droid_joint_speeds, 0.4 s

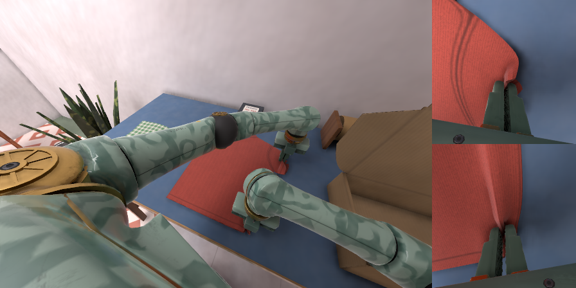R joints 75 3 -90 108 104 -118 128, 330 57 814, 1 1 -100, 26 -97 -1, 6. L joints 84 1 -75 39 100 -103 84, 636 70 814, 1 -1 -100, 27 -96 1, 3. Torso joints 262. Base. Head 39 46. Camera 160 50 1298, 54 44 -72, 63 -78 0

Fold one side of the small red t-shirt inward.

[-0.01, 0.00, 0.00, 0.00, -0.01, 0.00, -0.01, 0.93, 0.00, 0.01, 0.00, 0.01, 0.00, 0.00, 0.00, 0.98, 0.000, 0.000, 0.000, 0.000, 0.00, 0.00]
